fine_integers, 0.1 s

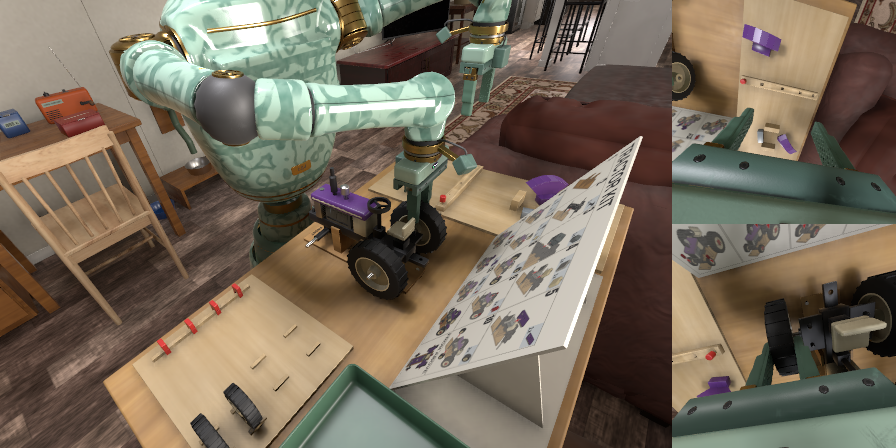R 502 40 105, 0 0 -100, 18 -98 0, 28. L 435 301 226, -1 0 -100, -17 99 0, 81. Base. Camera 829 -388 498, -64 45 -61, 63 77 -9
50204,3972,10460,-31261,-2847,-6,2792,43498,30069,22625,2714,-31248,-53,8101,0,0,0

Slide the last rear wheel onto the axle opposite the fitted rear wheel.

50288,3446,10505,-31283,-2852,15,0,43477,30068,22636,2715,-31250,-58,8101,5,12,0
